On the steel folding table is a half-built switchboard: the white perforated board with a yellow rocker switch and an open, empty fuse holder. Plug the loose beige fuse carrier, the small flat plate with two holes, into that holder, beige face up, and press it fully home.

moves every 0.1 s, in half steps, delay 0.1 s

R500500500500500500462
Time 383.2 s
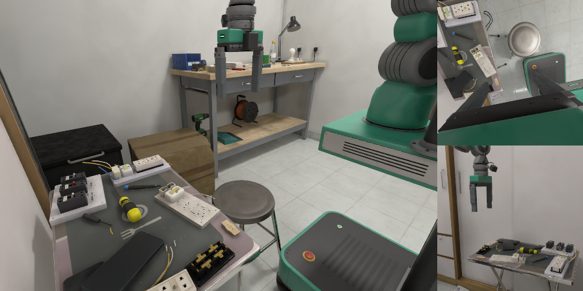C525 R513531395500600500579500561110e603439400

R499508493500494500500
R497520481501486502500
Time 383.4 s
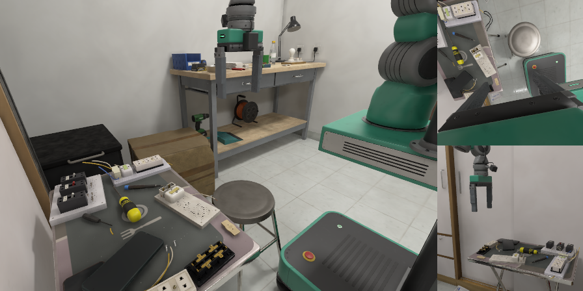C525 R513531395500600500579500561110e603439400

R494538465501472502500
R493552451503460503500
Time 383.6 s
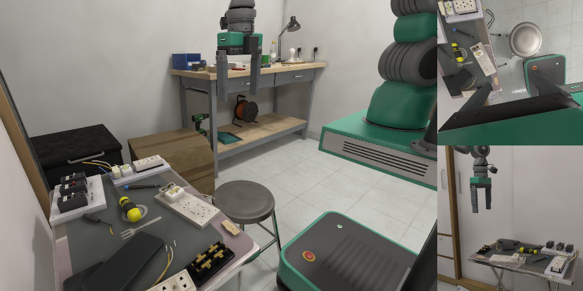C525 R513533392499600500575500566098e602439399

R491566440503450503500
R490576432504446505500
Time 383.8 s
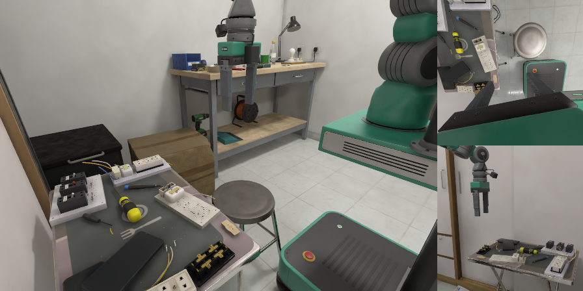C525 R512541385498600501561500580076e599441397

R489584431502442506500
R489586431501440507500
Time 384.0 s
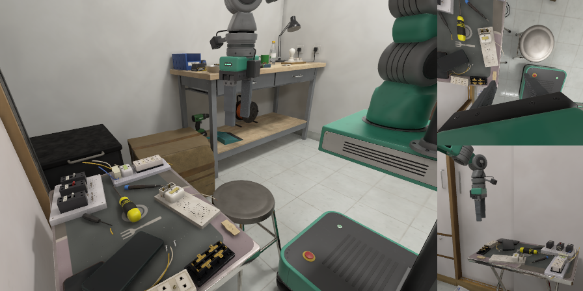C525 R510549378497600502544499590072e596443394

R490588432500440506500
R490590435500440506500
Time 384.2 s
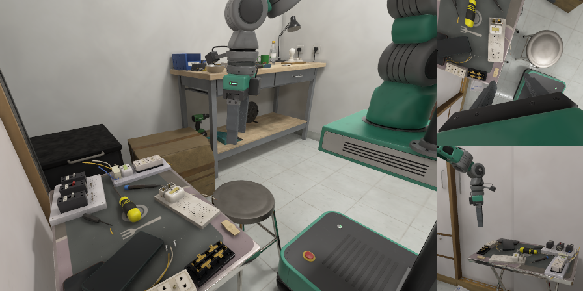C525 R510555374495600502529500596072e594444393

R490594438501438507500
R491596442499438508500
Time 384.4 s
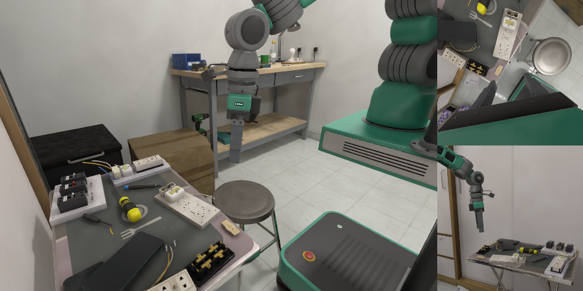C525 R509565367493600501509500600072e590447390

R491600450498440507500
R492602457497440505500
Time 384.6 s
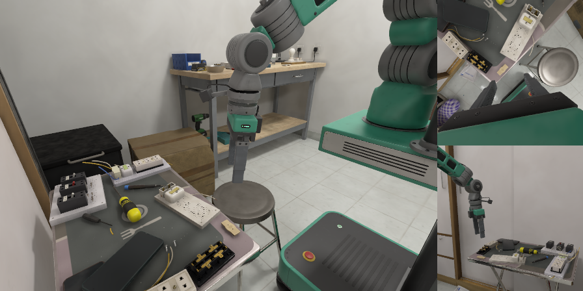C525 R508577360491600499482499598072e584453385

R494598465497444505500
R495586473497450505500
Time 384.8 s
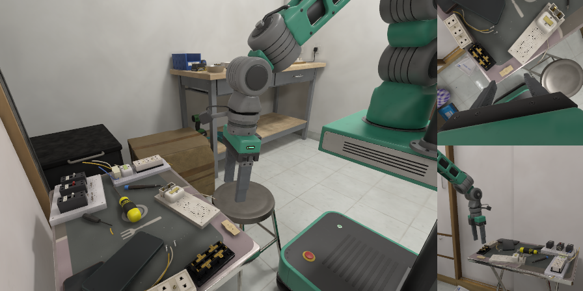C525 R507585357490599497467500595072e581455384

R497570484498462504500
R498554491498470501500
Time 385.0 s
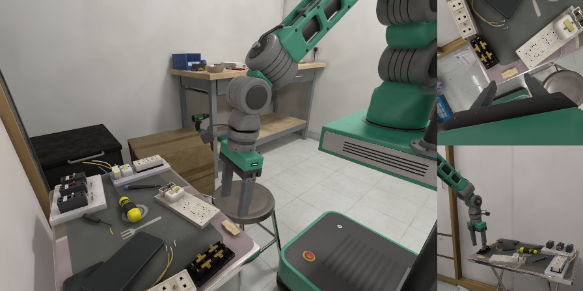C525 R507593355490599495452500588072e578460382

R499538496498478501500
R499524498498486501500
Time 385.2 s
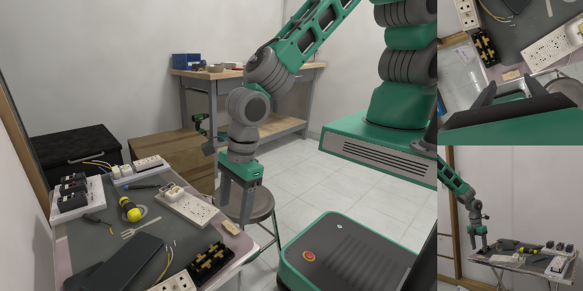C525 R507598354490599493444500583072e575463381

R500514500500492500500
R500508500500496500500
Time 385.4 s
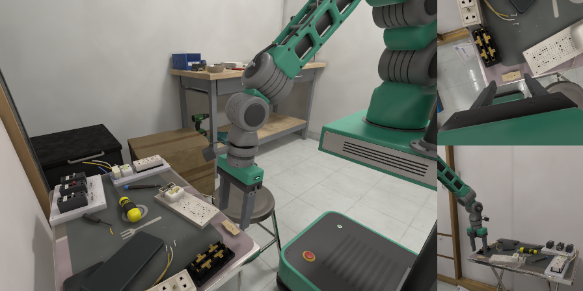C525 R507601354490599493440500580072e573465381

hold
hold
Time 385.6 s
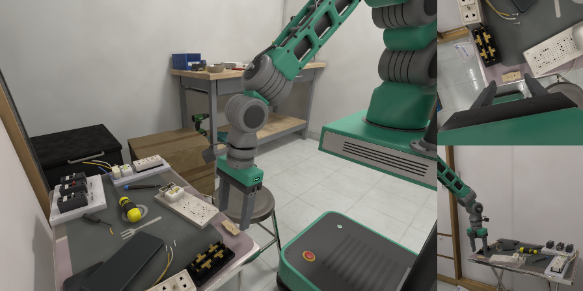C525 R507601354490599493440500580072e573465381

hold
R497506500
R493512501
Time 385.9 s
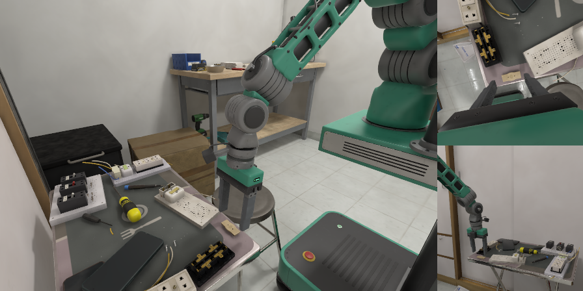C525 R507601354490599493440500580072e573465381

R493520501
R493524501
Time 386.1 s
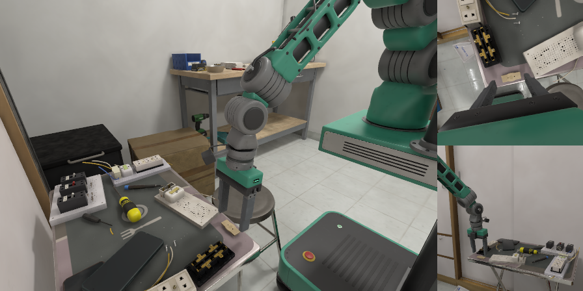C525 R506602354490599493440500580072e572466381

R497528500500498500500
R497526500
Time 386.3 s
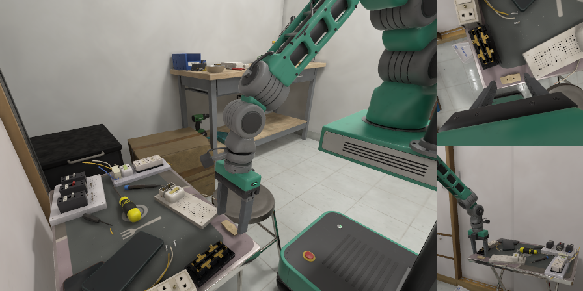C525 R506605354490599493440500580072e571468381

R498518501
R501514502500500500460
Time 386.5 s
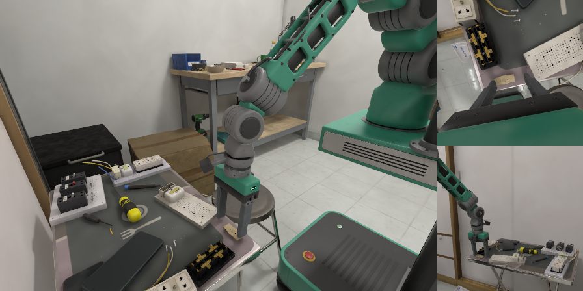C525 R505607354491599493439500579072e570470380

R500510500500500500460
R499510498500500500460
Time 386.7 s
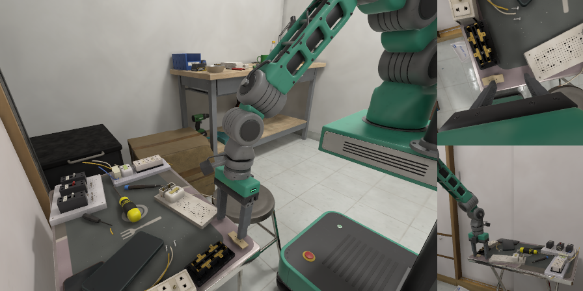C525 R505608354491599492439501579072e569471381

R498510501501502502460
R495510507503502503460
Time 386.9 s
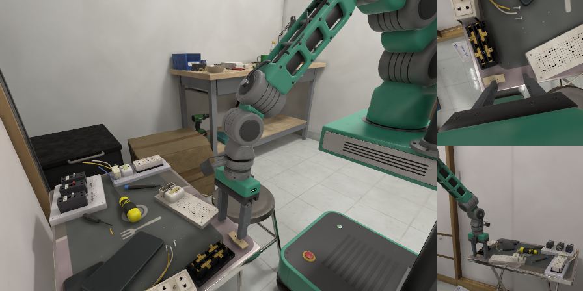C525 R506608353492599491438502579062e569471381

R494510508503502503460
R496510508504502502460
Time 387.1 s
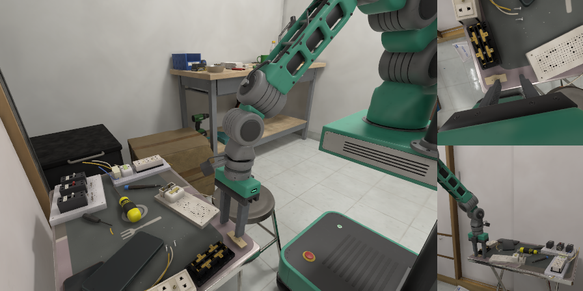C525 R506608353491599491438502579044e569471381

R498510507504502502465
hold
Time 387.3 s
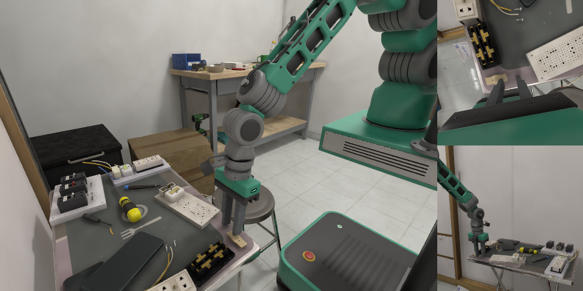C525 R505608353491599491438501579026e569471381

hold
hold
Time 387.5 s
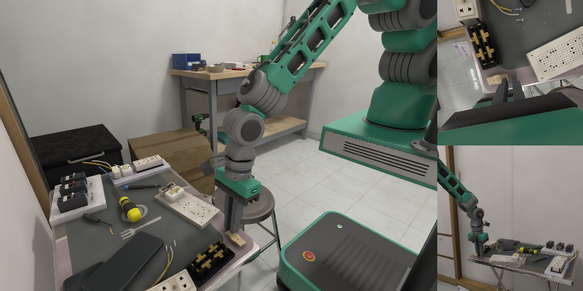C525 R506608353491599491438501579009e569471380

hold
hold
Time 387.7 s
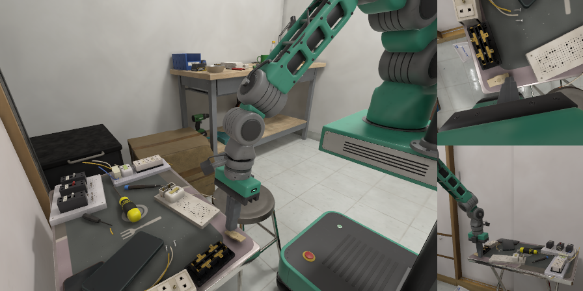C525 R505608353490599491438501579000e569471381

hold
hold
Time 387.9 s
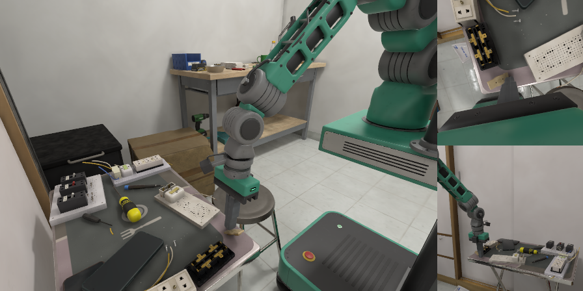C525 R505608354490599491439501579000e569470381

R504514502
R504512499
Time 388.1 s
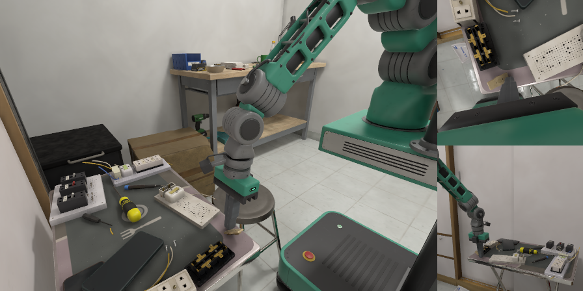C525 R505608354490599492439500579000e569471381

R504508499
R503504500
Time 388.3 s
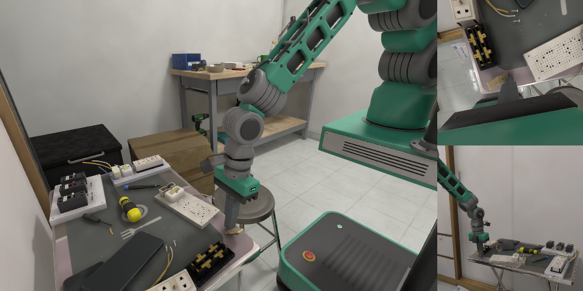C525 R505608354490599492439500579000e570470381

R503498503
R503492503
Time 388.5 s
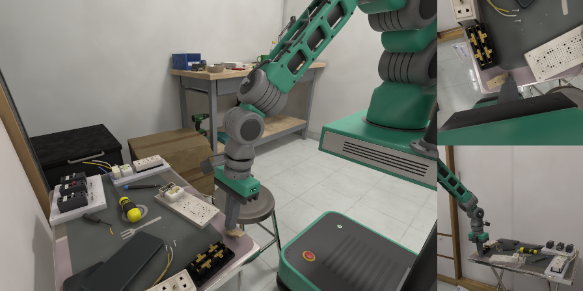C525 R505608354490599492439500579000e570470380

R501484502
R500480500500500500540
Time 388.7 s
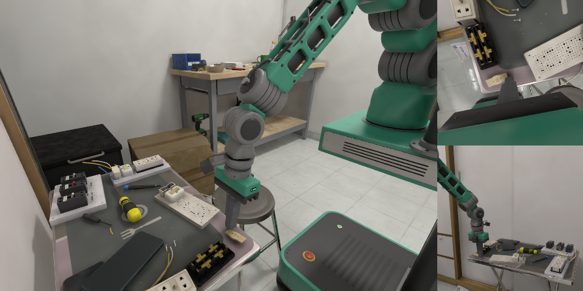C525 R505607354490599492439500579000e570470381

R500474497500494500540
R502468493500488500540
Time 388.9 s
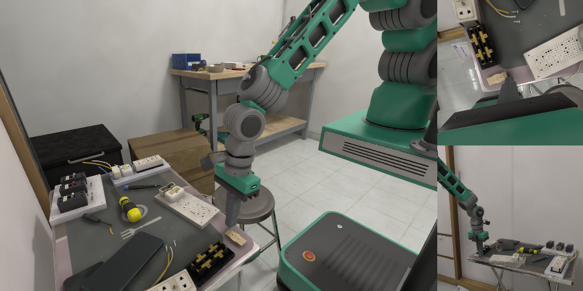C525 R505605354490599493439500579000e571469381

R506468482500484500540
R509474474500484500540
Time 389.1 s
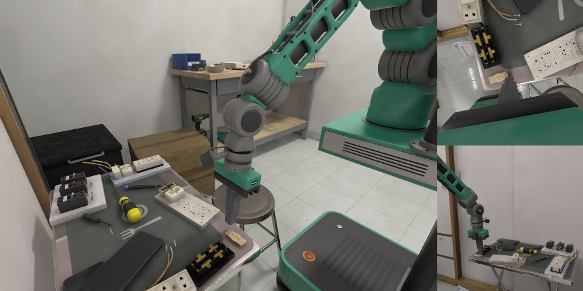C525 R505602354490599492436500577000e572467381

R510480468500484500540
R511490470502486499540
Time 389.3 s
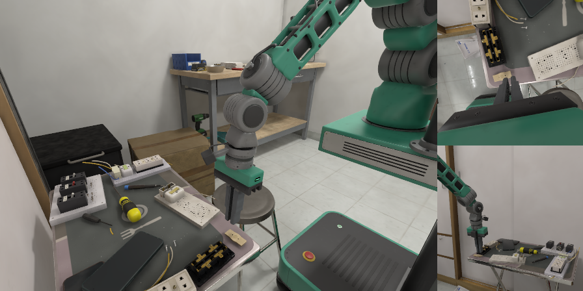C525 R506599351491599492432500573012e573465380

R509496477500490497540
R507500484499494498540
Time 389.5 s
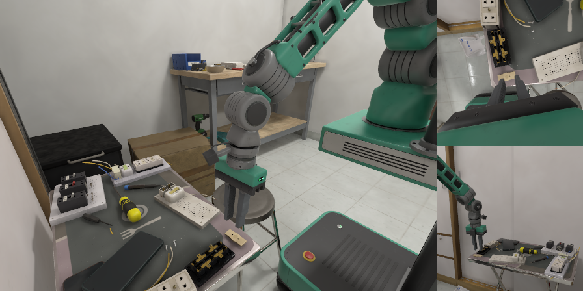C525 R508598347491599492427500569034e574465379

R504500492500496500533
hold
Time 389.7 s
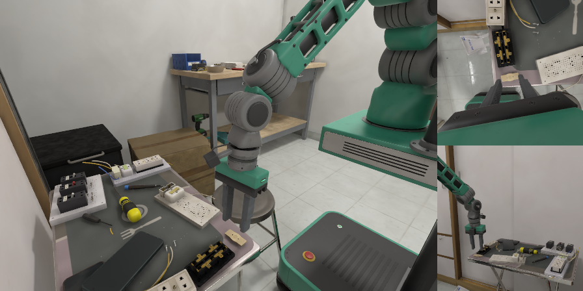C525 R508598346492599491426500568048e574465379

hold
hold
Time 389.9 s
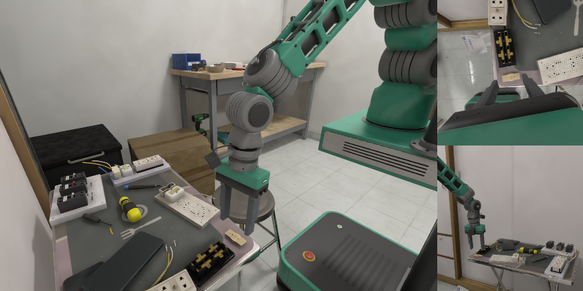C525 R508598346492599491426500567066e574465378

hold
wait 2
R500508503500502500500
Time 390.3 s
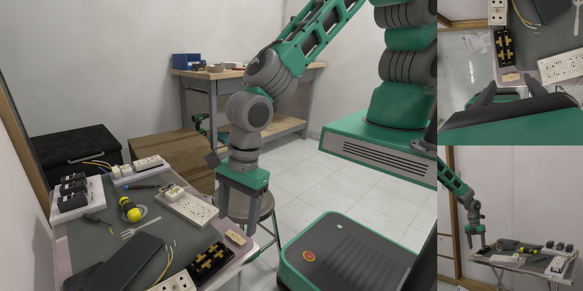C525 R508598346492599491426500567072e574465378

R500518503500504500500
R500530503500504500500
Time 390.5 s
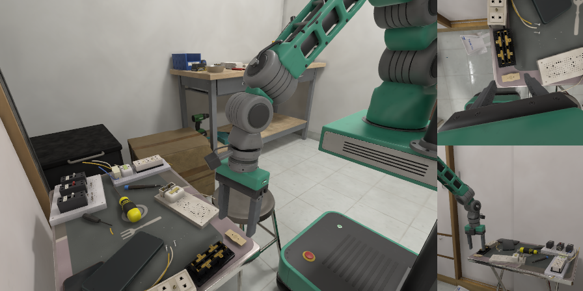C525 R508599346492599491426500568072e574465378

R498536501498504501500
R498536501498504501500
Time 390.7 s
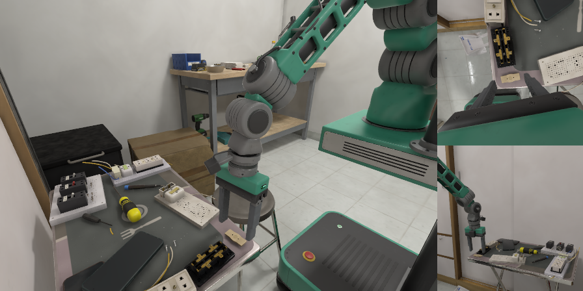C525 R508602346492599492427500569072e573467378

R498532501500506500500
R500524500500504500500
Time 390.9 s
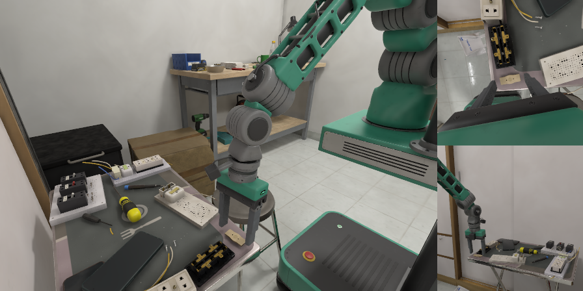C525 R508606346491599491428500570072e572469377

R500518500500502500460
R500510500498500501460
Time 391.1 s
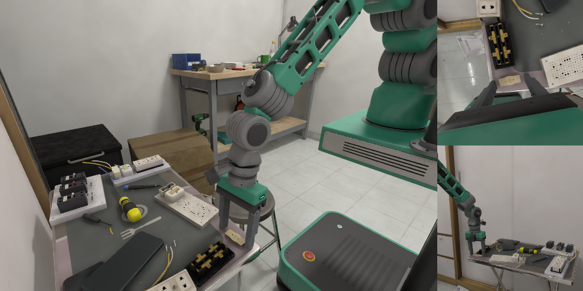C525 R508608346492599492429500571072e571471377

R500506500500500500460
R500504500500500500460
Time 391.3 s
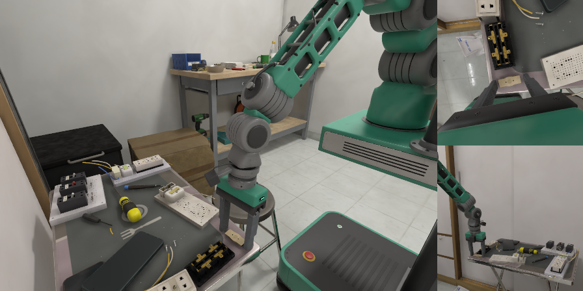C525 R508609346491599491429500571064e570472377

R500502500500500500460
R500500500500500500490
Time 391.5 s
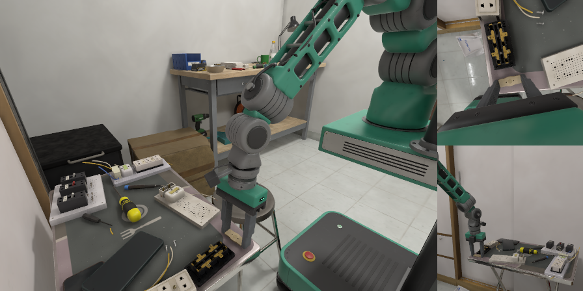C525 R508609346492599491429500571054e570472377

R500500500500500500490
R500500500500500500490
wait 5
R498484501
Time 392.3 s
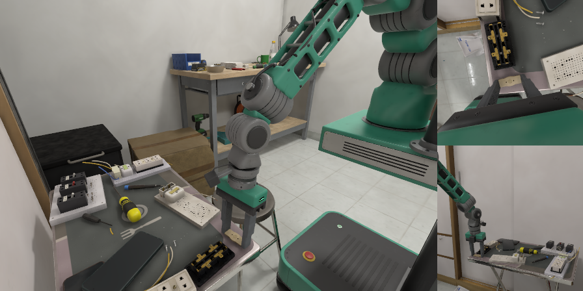C525 R508609346492599491429500571054e570472377

R494464505500502500500
R482444515500514500500
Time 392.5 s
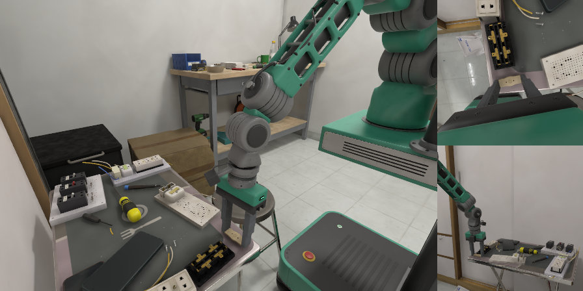C525 R507606347491599491430500571054e571470377

R471434527500530500500
R451432541500548500500
